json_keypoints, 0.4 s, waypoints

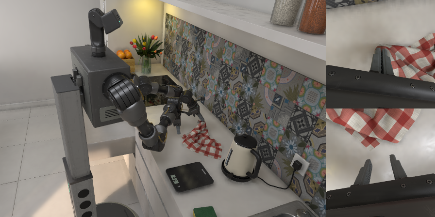R 524 -23 430, 20 -7 -98, -51 -86 -5, 42. L 757 28 422, 50 -36 -79, -59 -81 1, 2. Base. Camera -237 -1069 1323, 45 74 -50, 87 -49 6
{"right": {"points": [499.9, -14.9, 547.5, 540.2, 3.8, 431.8, 508.6, -49.5, 428.8]}, "left": {"points": [697.7, 71.8, 516.9, 750.9, 19.3, 422.4, 763.7, 37.0, 422.3]}, "base": [0.0, 0.0, 0.000]}

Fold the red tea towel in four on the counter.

{"right": {"points": [525.2, -6.7, 543.1, 565.7, 3.5, 426.4, 522.4, -40.8, 423.9]}, "left": {"points": [701.3, 78.7, 515.9, 751.2, 21.7, 422.3, 764.2, 36.8, 422.1]}, "base": [0.0, 0.0, 0.001]}
